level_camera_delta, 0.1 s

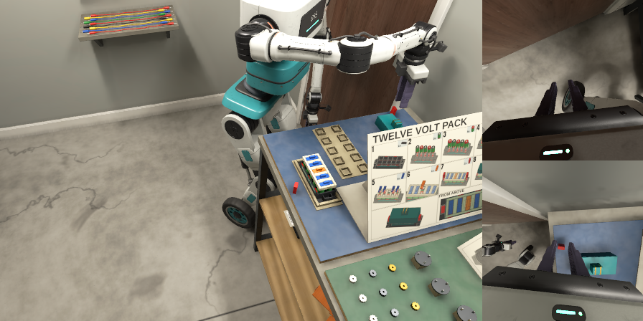R 583 731 951, 12 99 1, 6 0 -100, 30. L 389 1303 1386, 0 100 0, 4 0 -100, 30. Base. Camera 1672, 0 74 67, 100 0 0

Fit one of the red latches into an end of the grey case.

R502507499500500498500 L500500500 B500500500
